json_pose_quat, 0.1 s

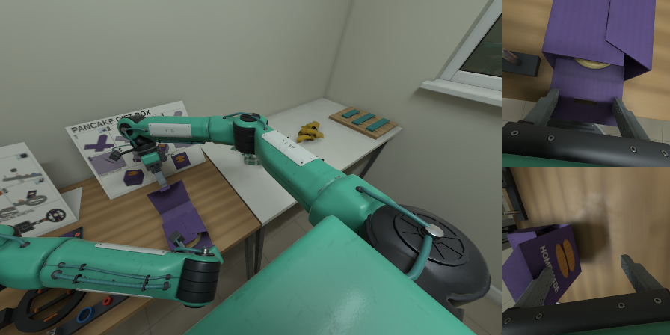R 634 -20 109, -43 0 -90, 90 0 -43, 100. L 356 -20 17, 51 -1 -86, -1 -100 0, 80. Base. Camera 122 -48 572, 59 -42 -69, -58 -82 0
{"right": {"position": [0.634, -0.020, 0.109], "rotation": [0.157, -0.691, -0.688, 0.156], "gripper": 0.100}, "left": {"position": [0.356, -0.020, 0.017], "rotation": [0.002, 0.965, -0.004, 0.262], "gripper": 0.080}, "base": [0.000, 0.000, 0.000]}

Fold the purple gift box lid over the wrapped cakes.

{"right": {"position": [0.606, -0.021, 0.116], "rotation": [0.160, -0.690, -0.687, 0.162], "gripper": 0.104}, "left": {"position": [0.358, -0.019, 0.008], "rotation": [0.003, 0.966, -0.002, 0.258]}}
